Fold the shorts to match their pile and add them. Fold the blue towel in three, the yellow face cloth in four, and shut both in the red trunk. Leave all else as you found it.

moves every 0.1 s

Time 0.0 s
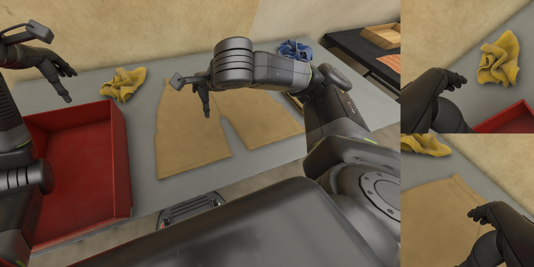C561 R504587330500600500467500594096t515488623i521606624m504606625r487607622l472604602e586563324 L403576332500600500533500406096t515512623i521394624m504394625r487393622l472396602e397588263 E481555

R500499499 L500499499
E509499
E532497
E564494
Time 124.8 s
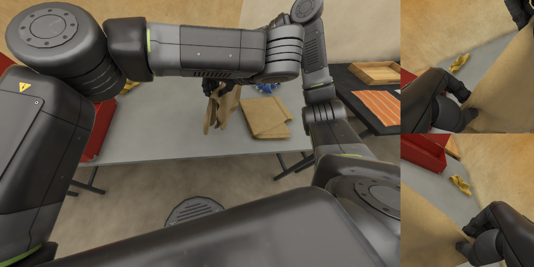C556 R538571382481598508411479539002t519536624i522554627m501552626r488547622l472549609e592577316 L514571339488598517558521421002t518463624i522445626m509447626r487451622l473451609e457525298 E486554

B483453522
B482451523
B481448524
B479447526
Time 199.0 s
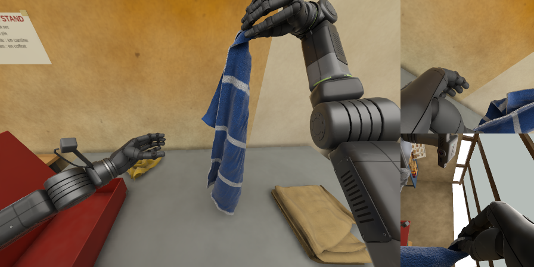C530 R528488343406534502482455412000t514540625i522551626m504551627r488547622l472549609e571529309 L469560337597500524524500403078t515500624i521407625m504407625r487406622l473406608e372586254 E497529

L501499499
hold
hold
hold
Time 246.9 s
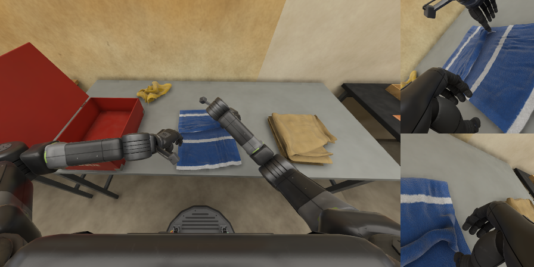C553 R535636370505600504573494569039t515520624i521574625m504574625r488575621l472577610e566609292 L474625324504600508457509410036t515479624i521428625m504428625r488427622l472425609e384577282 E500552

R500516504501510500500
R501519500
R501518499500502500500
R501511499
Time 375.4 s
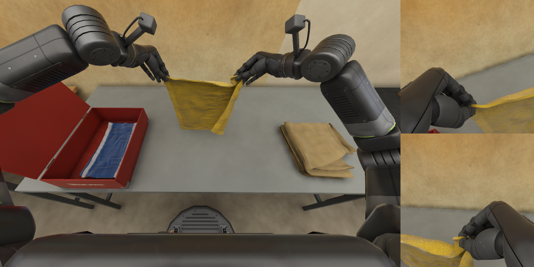C553 R533562358430570513509491599000t516544624i522555627m502553625r487547622l472549609e616575286 L470562357537591517507516402000t515458624i521449626m504451626r487453622l472451609e385543290 E500552

R502502497499496504500 L500501496
R503503496498495506500 L501502495500500501500
R502503495498494508500 L500502494
R502504495497493509500 L500503493500500501500
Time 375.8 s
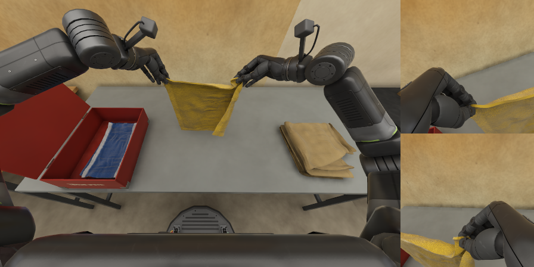C553 R533564356422563505502494600000t516544624i522555627m502553625r487547622l472549609e618577282 L470564356536592517507516402000t515458624i521449626m504451626r487453622l472451609e384543289 E500552

R503504495497492509500 L500503493500500501500
R503504495497492509500 L500503493
R502504494497493509500 L499503493500500501500
R501504494498493509500 L499504493
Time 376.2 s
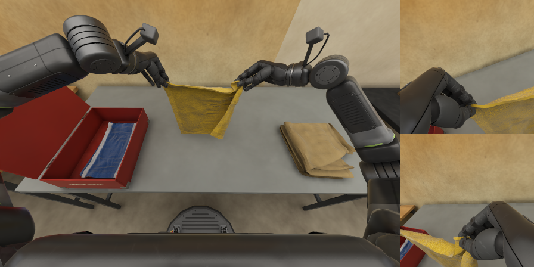C553 R534566354415552493491498600000t516544624i522555627m502553625r487547622l472549609e619581279 L470565353535592517506516402000t515458624i521449626m504451626r487453622l472451609e384544289 E500552

R502505495498492508500 L500503493500500502500
R502504495497492508500 L500503494
R501505495497492509500 L500503494
R501505495497493509500 L499503494500500501500
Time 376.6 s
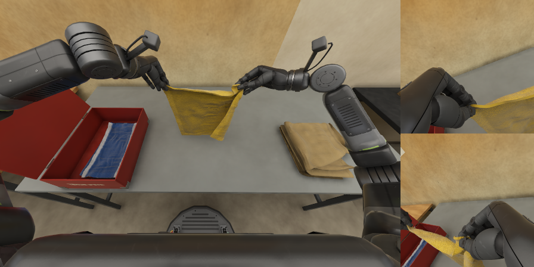C553 R534568352410540482480500598000t516544624i522555627m502552625r487547622l472549609e618586277 L470567351533593517506516402000t515458624i521449626m504451626r487453622l472451609e383544289 E500552

R501505494497492508500 L499503493
R502504494497492508500 L500503493501500501500
R502504495497492509500 L500503493
R501505495497493509500 L499503494500500501500
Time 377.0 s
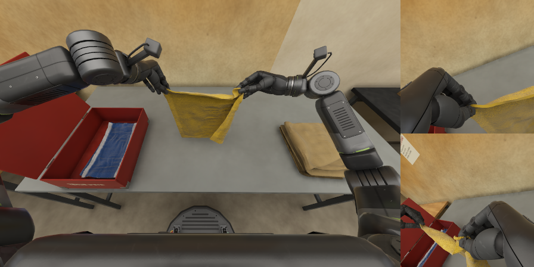C553 R535569349409528470469501595000t516544624i522555627m502552625r487547622l472549609e615591276 L470569349532593518506517402000t515458624i521449626m504451626r487453622l472451609e383545288 E500552

R501504495498493508500 L499503494
R501504495498493508500 L500503494500500501500
R501504495498493507500 L500502494
R500503496498495506500 L500501495500501501500
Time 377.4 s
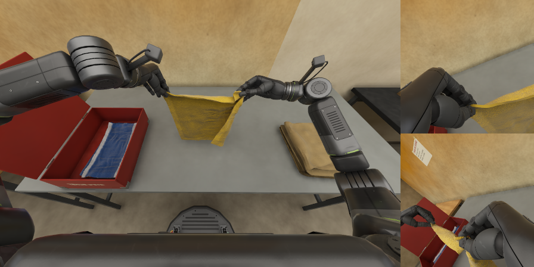C553 R536571347410518461461500592000t516544624i522555627m502552625r487547622l472549609e612596276 L470571347531593518506517402000t515458624i521449626m504451626r487453622l472451609e383545288 E500552

R500501497499496504500 L499501496
R500500498499498502500 L500500497500500501500
hold
hold
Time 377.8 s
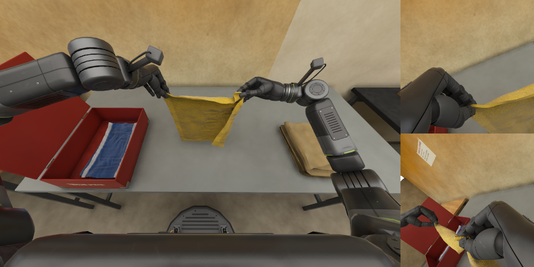C553 R536571347410514458458500591000t516544624i522555627m502552625r487547622l472549609e610597276 L470571346530594518506517402000t515458624i521449626m504451626r487453622l472451609e383545288 E500552

hold
hold
hold
hold
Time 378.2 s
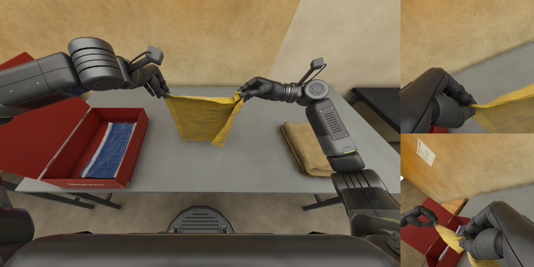C553 R536571347410514458458500591000t516544624i522555627m502552625r487547622l472549609e610597276 L470571346530594518506517402000t515458624i521449626m504451626r487453622l472451609e383545288 E500552

hold
hold
hold
hold
hold
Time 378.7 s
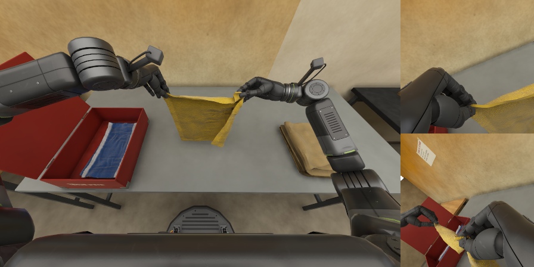C553 R536571347410514458458500591000t516544624i522555627m502552625r487547622l472549609e610597276 L470571346530594518506517402000t515458624i521449626m504451626r487453622l472451609e383545288 E500552

hold
hold
R502499488 L499499488500501500500e498497496
R504499477501500499500 L500499477e493495492
R505499468501501498500 L501499468499501500500
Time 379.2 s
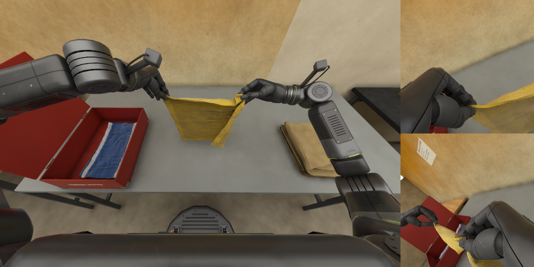C553 R536571342410514458458500591000t516544624i522555627m502552625r487547622l472549609e613597272 L470571342531594517505517402000t515458624i521449626m504451626r487453622l472451609e381544286 E500552

R506499465501502498500 L501500465499502500500
R507501467501502498500 L501501468499503500500
R506502472501501498500e517493472 L500503473498502500500
R504503479501501498500 L499504480498502501500
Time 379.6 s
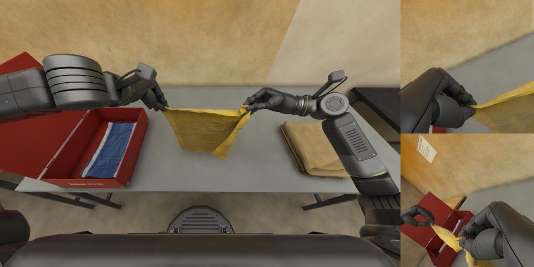C553 R539572330410518461460500592000t516544624i522555627m502552625r487547622l472549609e621596260 L471572329531594515502515401000t515458624i521449626m504451626r487453622l472451609e379544283 E500552

R503504485501502497500 L499504486498502501500
R502508492502503496500 L499508493498502501500
R502513497502504494500 L499514498497502502500
R501520499502504493500 L498522501495502503500
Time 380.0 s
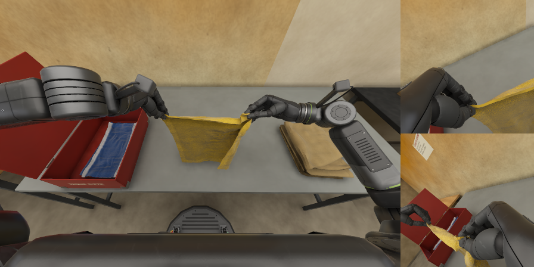C553 R539576325409524465464500593000t516544624i522555627m502553626r487547622l472549609e624594254 L471576325530595511499512401000t515458624i521449626m504451626r487453622l472451609e378545283 E500552

R501526501502505493500 L499527502495502503500
R501526503502504493500m503488493 L499527504495502502500
R502523506502503494500 L499524507496501502500e500506502
R502520511502503494500 L498521512496501502500e504506504
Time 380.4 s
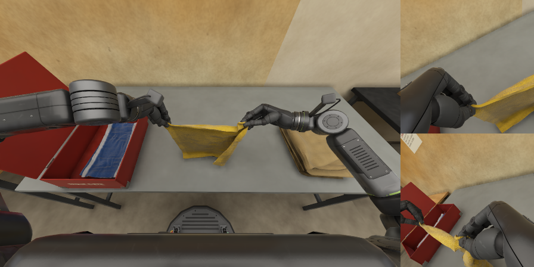C553 R539587326410533471469500595000t517545624i522555627m506554626r487547622l472549609e625594250 L471586326528596504496505400000t515458624i521449626m504451626r487453622l472451609e379549284 E500552

R501519516501502494500 L498520517496501502500e504507505
R501519521501502494500 L499519521496501502500
R501518523501503495500 L499519524496501502500
R501518524501503495500 L498519525496501501500
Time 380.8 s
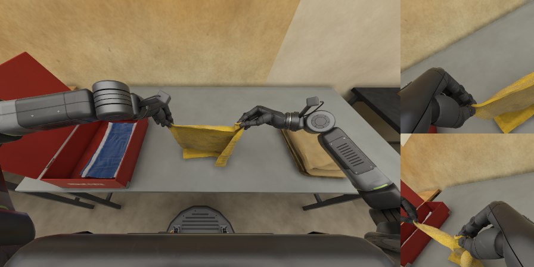C553 R539595333412540474472501596000t518545624i522555627m507554626r487547622l472549609e622596254 L471595333525597498494499400000t515458624i521449626m504451626r487453622l472451609e381552287 E500552

R501517525501502494500 L498518525496501501500
R501517524501502494500 L498518524497501502500
R501517522501502494500 L498519522497501502500
R501518520500502494500 L498519521497500501500
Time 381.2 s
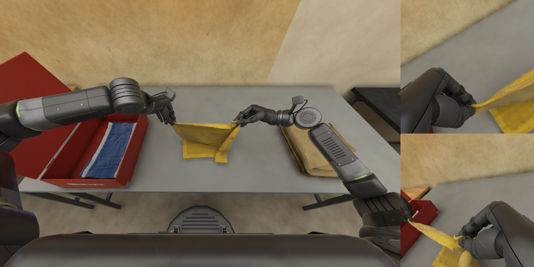C553 R539603343414546477475502597000t518545624i522555627m507554626r487547622l472549609e618598261 L471602343524597492493493400000t515458624i521449626m504451626r487453622l472451609e385555290 E500552

R502517520500501494500 L498518520497500501500
R502517520500501494500 L498518521497501501500
R501517521500501494500m498486493 L498518521497501502500e511504510
R501517520499501494500 L498518521497500502500e511503510
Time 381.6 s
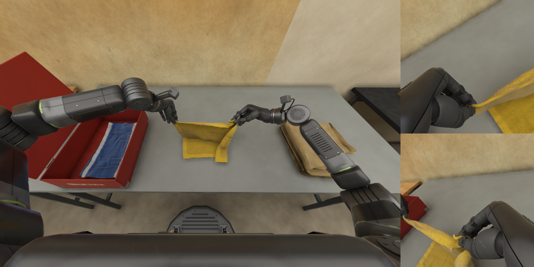C553 R539610351418553478476504597000t518545624i522555627m507554626r487547622l472549609e614600267 L471610351523597487492488401000t515458624i521449626m504451626r487453622l472451609e389558294 E500552

R501517520499501494500 L498518520497500501500e512504510
R502517520500501494500 L498518520497501501500
R501516520500501495500 L498517520498501502500
R501516521500501494500 L498517521498501502500
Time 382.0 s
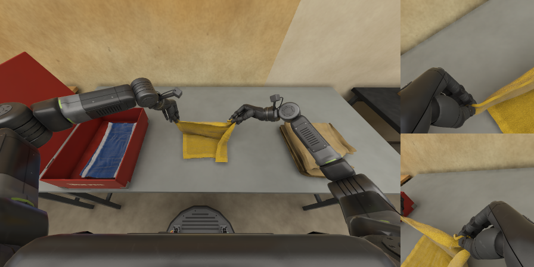C553 R539618359421558478478507597000t517545624i522556627m505554627r487547622l472549609e609601273 L472617359521596482491484402000t515458624i521449626m504451626r487453622l472451609e394560298 E500552

R501516521500500494500 L497517521497500501500
R501515521500500494500 L497517521497500501500
R501515521499501494500 L498517521498500502500
R502515521499502493500 L498517522498501502500
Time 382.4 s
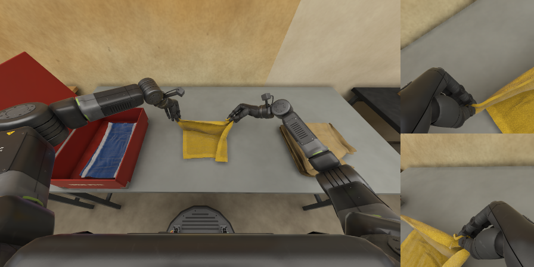C553 R539625368426563477478509597000t517545624i522556627m505554627r487547622l472549609e603601280 L472625367520596478491480403000t515458624i521449626m504451626r487453622l472451609e400563302 E500552

R502515521499502492500 L497516522
R501515521499502492500 L497515522499500502500
R501514522499502492500 L497516521498500502500
R501514522499502492500 L497516522498500502500
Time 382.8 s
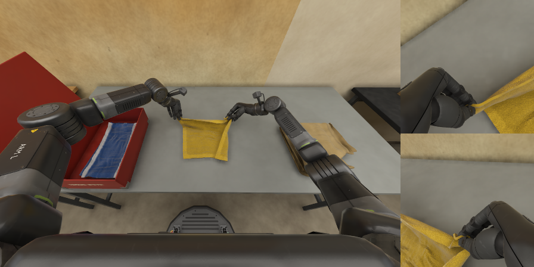C553 R539631375431569478481512597000t517545624i522556627m505554627r487547622l472549609e597599288 L472630375518595476490477403000t515458624i521449626m504451626r487453622l472451609e408567306 E500552

R502513522499502493500 L497516522499500502500
R502513520500502493500 L497514521499500502500
R502511518500502493500 L496512518
R502508515500502494500 L496510515499500501500
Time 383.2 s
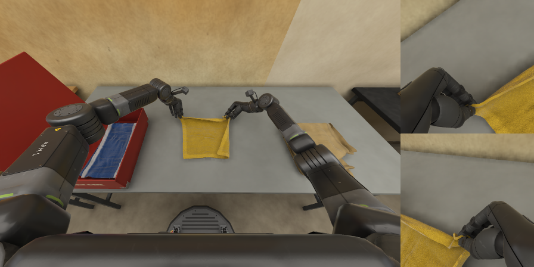C553 R538637384436574479485515598000t517545624i522556627m505554627r487547622l472549609e590596295 L472637384517595473490474404000t515458624i522449626m504451626r487453622l472451609e418570309 E500552

R502506511499501495500 L496507511
L496504506
Li497525487
R503499500 L496500500500500501500
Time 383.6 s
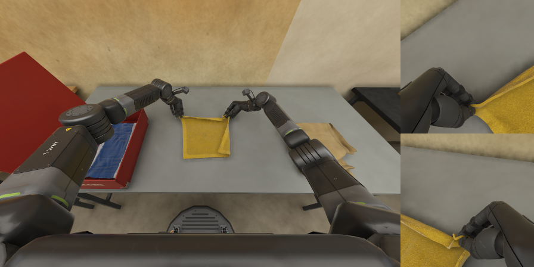C553 R538640388439576478486517598000t517545624i522556627m505554627r487547622l472549609e587595297 L472639388517595472490473404000t515458624i522449626m504451626r487453622l472451609e422571310 E500552

hold
hold
hold
Rt502525486i498480491m499492494r500505501l499505501
R503499500t499501497i499500498m499504498r500514501l499511501
